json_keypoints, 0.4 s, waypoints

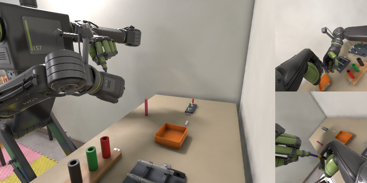R 455 -49 970, -73 61 -32, 69 67 -29, 0, tips 12 37 105, 19 56 108, 6 45 63, -10 43 56, -22 41 51. L 445 -44 1032, 42 -19 -89, -83 33 -46, 0, tips 21 -44 80, 17 -52 126, 6 -44 74, -10 -40 67, -23 -39 60. Base. Camera 786 -435 1087, -47 84 -27, 88 48 -4
{"right": {"points": [542.4, -121.6, 1008.7, 448.4, -55.3, 973.1, 462.1, -42.0, 967.2], "thumb": [11.9, 37.2, 105.0], "index": [18.5, 56.1, 108.1], "middle": [6.5, 45.2, 63.1], "ring": [-9.8, 42.9, 56.1], "little": [-21.8, 41.3, 51.2]}, "left": {"points": [395.5, -20.7, 1138.3, 437.2, -40.4, 1027.1, 453.8, -46.9, 1036.2], "thumb": [20.6, -43.7, 80.5], "index": [16.5, -51.8, 125.6], "middle": [6.0, -43.6, 74.4], "ring": [-10.3, -40.4, 66.7], "little": [-22.6, -39.1, 60.2]}, "base": [0.0, 0.0, 0.000]}

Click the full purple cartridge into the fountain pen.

{"right": {"points": [542.4, -121.0, 1013.1, 448.6, -54.6, 977.0, 462.4, -41.3, 971.3], "thumb": [19.7, 52.0, 95.7], "index": [22.4, 39.5, 96.7], "middle": [6.5, 44.5, 62.8], "ring": [-9.9, 43.1, 55.8], "little": [-21.2, 40.6, 51.1]}, "left": {"points": [395.9, -20.8, 1135.9, 436.5, -39.9, 1024.1, 453.1, -46.4, 1033.1], "thumb": [20.5, -43.8, 80.5], "index": [16.5, -50.8, 125.7], "middle": [6.0, -44.0, 74.6], "ring": [-10.3, -40.4, 66.6], "little": [-22.3, -38.6, 60.6]}, "base": [0.0, 0.1, 0.000]}
